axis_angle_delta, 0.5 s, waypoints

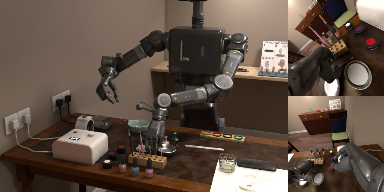R 559 -249 222, 23 63 -74, 94 -35 0, 5, tips 15 33 125, 15 61 126, 6 44 74, -10 40 66, -21 39 59. L 606 -58 22, 0 0 -100, -100 -1 0, 5, tips 17 -33 106, 18 -61 108, 6 -44 74, -10 -41 66, -21 -39 60. Base. Camera 1889 382 662, -90 -33 -28, -35 94 0

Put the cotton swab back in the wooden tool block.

right position: 0.0 0.0 0.0; gripper: 0.5; thumb: 0.0 0.0 0.0; index: 0.0 0.0 0.0; middle: 0.0 0.0 0.0; ring: 0.0 0.0 0.0; little: 0.0 0.0 0.0
left position: -0.1 0.0 -2.0; gripper: 0.5; thumb: 0.0 0.0 0.1; index: 0.0 -0.1 0.0; middle: -0.1 0.0 0.0; ring: 0.0 0.0 0.0; little: 0.0 0.0 0.0
base: 0.0 0.0 0.0
